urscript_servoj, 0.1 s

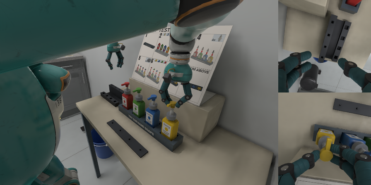R joints 105 60 -94 91 -75 77 114, 509 -200 188, 1 1 -100, -43 90 0, 15, tips 0 -16 145, 12 16 146, -12 17 146. L joints 91 76 -73 101 -79 89 -110, 463 288 218, 0 -1 -100, -91 -42 0, 50, tips 0 34 145, 12 -33 146, -12 -33 147. Torso joints 479. Base. Camera 205 -490 427, 43 78 -44, 87 -48 0
servoj([1.8378, 1.0528, -1.6334, 1.5921, -1.3022, 1.3448, 1.9952]) # right
rq_move(225) # right
set_thumb([0.000, -0.016, 0.145]) # right
set_index([0.012, 0.016, 0.146]) # right
set_middle([-0.012, 0.017, 0.146]) # right
servoj([1.5935, 1.3262, -1.2699, 1.7707, -1.3865, 1.5552, -1.9127]) # left
rq_move(155) # left
set_thumb([0.000, 0.034, 0.145]) # left
set_index([0.012, -0.033, 0.146]) # left
set_middle([-0.012, -0.033, 0.147]) # left
set_torso([0.479])
set_base([0.000, 0.000, 0.0000])

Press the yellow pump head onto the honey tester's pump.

servoj([1.8378, 1.0477, -1.6336, 1.5881, -1.3029, 1.3447, 1.9967]) # right
rq_move(254) # right
set_thumb([0.000, 0.008, 0.133]) # right
set_index([0.012, -0.004, 0.138]) # right
set_middle([-0.012, -0.003, 0.139]) # right
servoj([1.5949, 1.3268, -1.2691, 1.7707, -1.3863, 1.5559, -1.9128]) # left
rq_move(153) # left
set_thumb([0.000, 0.035, 0.145]) # left
set_middle([-0.012, -0.034, 0.147]) # left
set_base([0.000, 0.000, -0.0002])
